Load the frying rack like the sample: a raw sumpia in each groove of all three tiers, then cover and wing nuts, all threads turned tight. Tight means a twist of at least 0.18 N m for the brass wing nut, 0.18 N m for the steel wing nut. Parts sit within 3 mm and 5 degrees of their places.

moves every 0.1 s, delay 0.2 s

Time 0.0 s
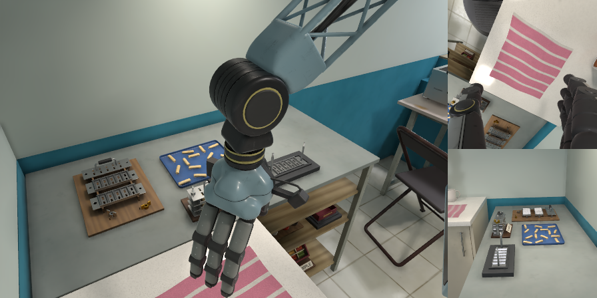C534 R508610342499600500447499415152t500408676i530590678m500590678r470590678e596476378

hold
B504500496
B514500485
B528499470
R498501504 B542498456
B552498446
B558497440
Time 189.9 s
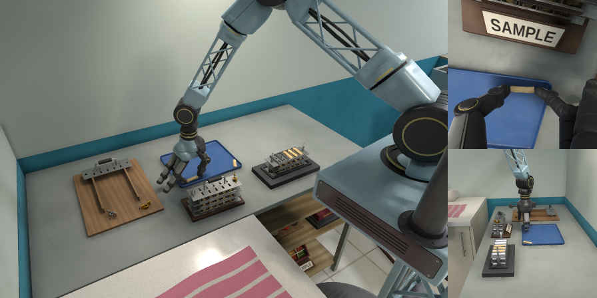C534 R469685480499600500418499442047t500464676i530622660m500535678r470619662e534521469

R501491500t500501500i500500499m500497500
R503483500500501500500i500501499r500499501
R507475501500504500500
R516471503500509499500
R527471505500514499500
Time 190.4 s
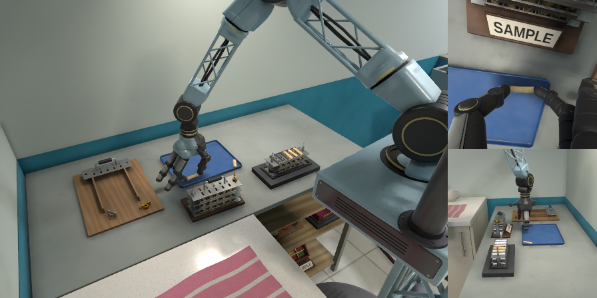C534 R470680480499600500418499443047t500464676i530617664m500534678r470621661e538516468

R537476506500519500500t500502500
R544481508500524500500
R548484509500526500500
R549485509500526499500
R550485508500526499500
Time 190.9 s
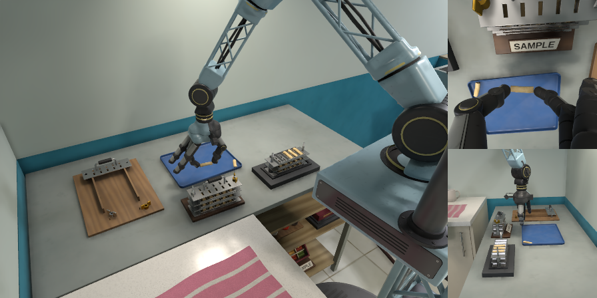C534 R488668483499600500403499474046t500464676i530618663m500534678r470621660e550500463

R549485508500526499500
R549485509499527500500
R549485509499527500500
R550485509500526499500m500497500
R549485508500526499500
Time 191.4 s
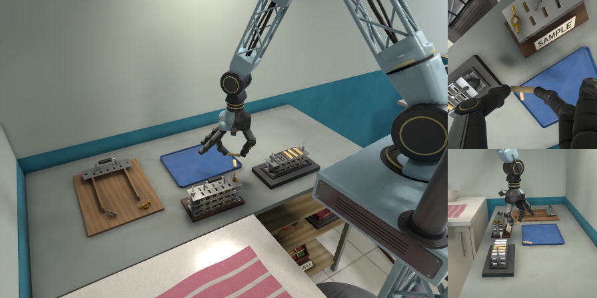C534 R515660488499600500403499523046t500464676i530618663m500534678r470621660e564488459

R548485508500526499500m500497499
R549485509500526499500
R547488508500525499500m500498499
R542492507500523499500
R535501506500519499500
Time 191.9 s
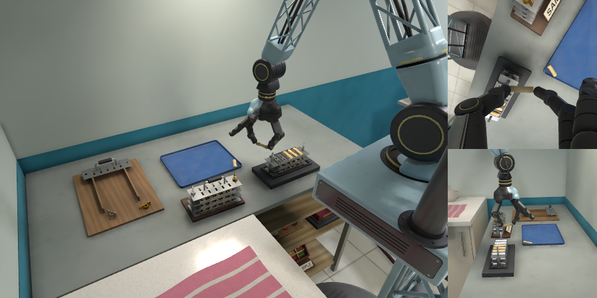C534 R544651493499600500429499570045t500464676i530618663m500533678r470621660e578479454

R527512505499514500500
R519521504500510500500
R512527502500506499500
R506527500500503499500
R502523500
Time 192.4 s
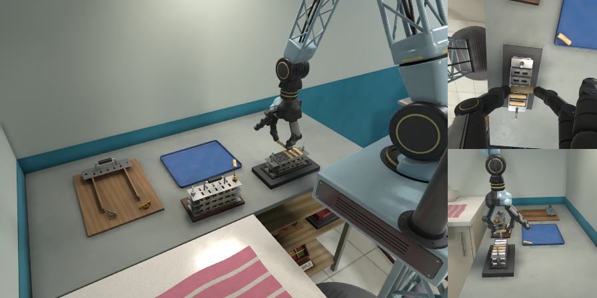C534 R557657495499600500448500585045t500464676i530618663m500533678r470621660e580482460

R501517500
R500511500
R500506500
hold
hold
